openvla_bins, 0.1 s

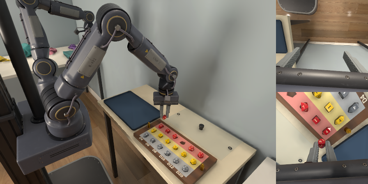R 129 112 824, 2 87 49, -100 2 1, 16. L -306 -270 1146, 2 87 49, -53 -41 74, 110. Base. Camera 1363, -2 -87 -49

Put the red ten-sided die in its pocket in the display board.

134 133 118 128 141 135 0 128 128 128 128 128 128 255 128 128 128
